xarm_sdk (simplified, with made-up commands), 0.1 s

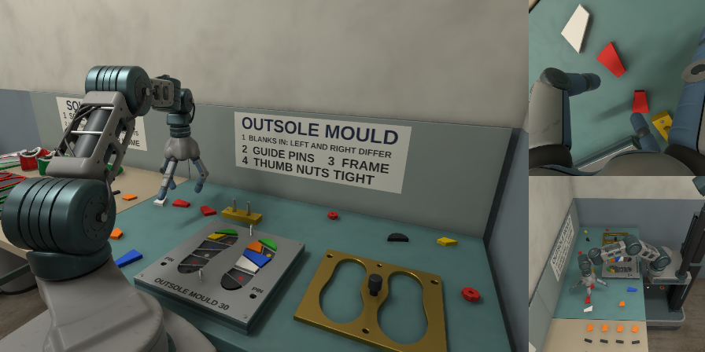R 586 314 82, -1 -1 -100, 15 -99 1, 66, tips 0 -43 157, 124 0 138, 0 42 157, -124 0 138. Base. Camera -133 -315 450, 84 42 -34, 44 -90 0
arm.set_servo_cartesian([585.8, 313.7, 81.8, 179.6, 0.6, 8.6])
arm.set_gripper_position(352)
arm.move_thumb(0.0, -43.1, 157.2)
arm.move_index(123.9, 0.0, 138.2)
arm.move_middle(0.0, 42.4, 157.4)
arm.move_ring(-123.9, 0.0, 138.2)
base.move(0.0, 0.0, 0.0)

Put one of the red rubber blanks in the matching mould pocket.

arm.set_servo_cartesian([600.1, 345.4, 55.6, 180.0, 0.2, 8.8])
arm.set_gripper_position(353)
arm.move_index(123.5, 0.0, 138.1)
arm.move_middle(0.0, 42.9, 157.0)
arm.move_ring(-124.0, 0.0, 138.5)
